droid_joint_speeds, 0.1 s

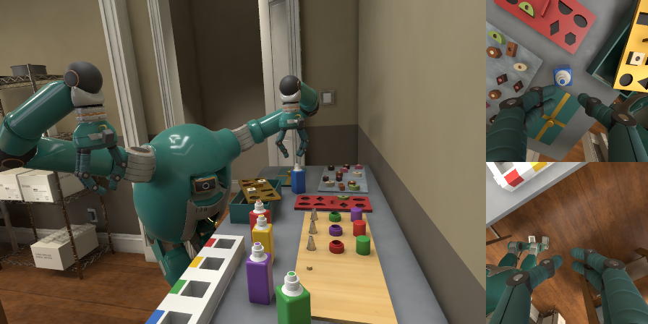R joints 105 117 -41 113 -56 115 -62, 332 -410 196, 0 0 -100, 11 -99 0, 12, tips 0 -15 145, 12 14 146, -12 14 147. L joints 127 86 -61 123 -58 104 -48, 375 219 147, 0 -1 -100, -50 -86 1, 32, tips 0 25 145, 12 -24 146, -12 -24 146. Torso joints 376. Base. Camera 1017 -602 378, -72 65 -23, 68 73 -9

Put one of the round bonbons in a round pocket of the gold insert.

[0.00, 0.00, 0.00, 0.00, 0.00, 0.00, 0.00, 0.91, 0.000, 0.000, 0.000, 0.000, 0.000, 0.000, 0.000, 0.000, 0.000, -0.33, 0.81, 0.13, -0.07, -0.05, 0.14, -0.76, 0.75, 0.000, 0.000, 0.000, 0.000, 0.000, 0.000, 0.000, 0.000, 0.000, 0.000, 0.000, 0.000, 0.00]
